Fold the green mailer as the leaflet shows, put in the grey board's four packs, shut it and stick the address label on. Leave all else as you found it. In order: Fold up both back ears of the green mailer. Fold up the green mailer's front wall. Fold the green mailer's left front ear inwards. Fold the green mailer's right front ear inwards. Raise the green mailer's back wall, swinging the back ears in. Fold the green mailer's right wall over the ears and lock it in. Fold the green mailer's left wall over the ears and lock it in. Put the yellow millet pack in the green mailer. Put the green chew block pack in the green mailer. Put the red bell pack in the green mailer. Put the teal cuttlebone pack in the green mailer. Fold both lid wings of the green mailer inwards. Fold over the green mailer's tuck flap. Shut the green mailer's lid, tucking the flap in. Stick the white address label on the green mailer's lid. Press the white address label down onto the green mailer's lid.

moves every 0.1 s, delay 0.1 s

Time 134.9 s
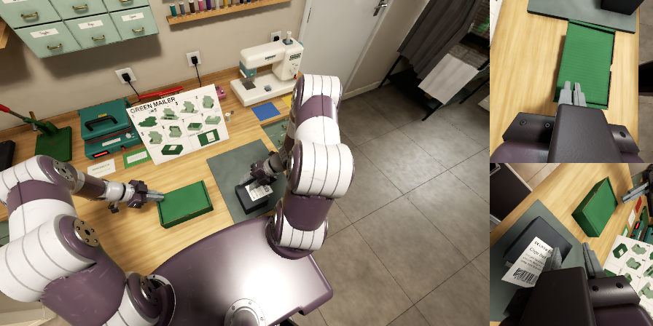C558 R508680340436576486423436505044e545569335 L412691328554581524540500409006e402583289

R565503521510473502500
R554503516508478501500
R537503511505484500500
R520502507503491500500
R507500503
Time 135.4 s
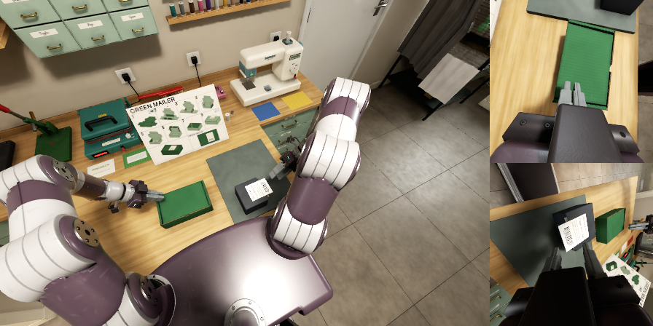C558 R533681348441576472431435469044e556574338 L412691328554581523540500409006e402583289

hold
hold
hold
hold
hold
R498499500 L499500498
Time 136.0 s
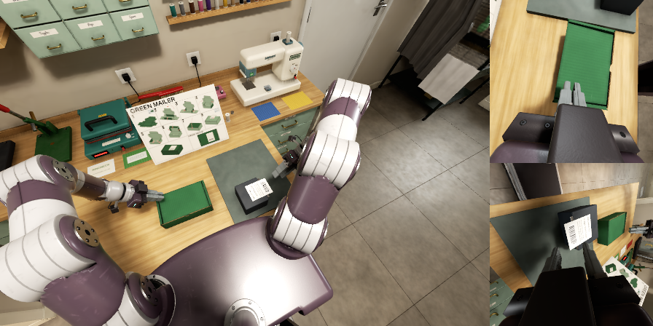C558 R536681349442576471431435466044e557575339 L412691328554581523540500409006e402583290

hold
hold
hold
R493508495
R485518492
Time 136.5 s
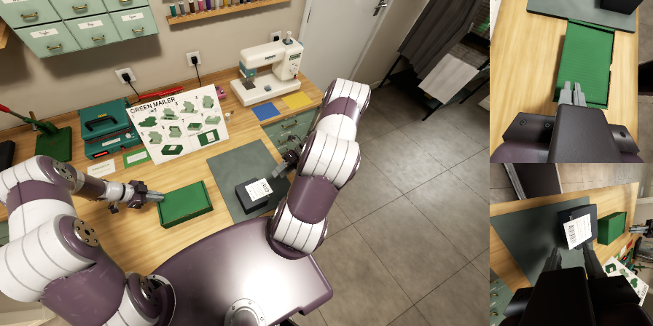C558 R534683349442576471431435466044e556576339 L412691328554581523540500409006e402583290

R479525489
R476528488
R480523490
R487516492501500499500
R492510494 L500499499
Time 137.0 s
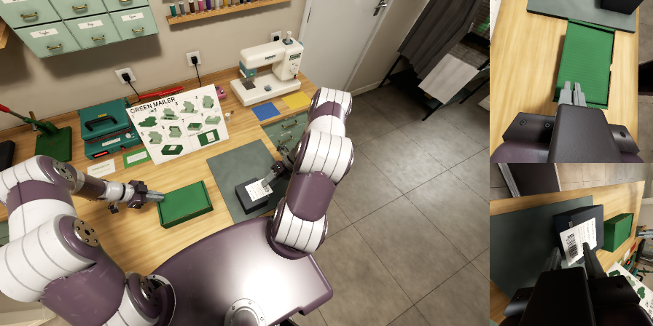C558 R524695344443577471431436466044e552585343 L412691328554581523540500409006e402583289

R494506495
R494500496
R495494497
R497489498
R498488498
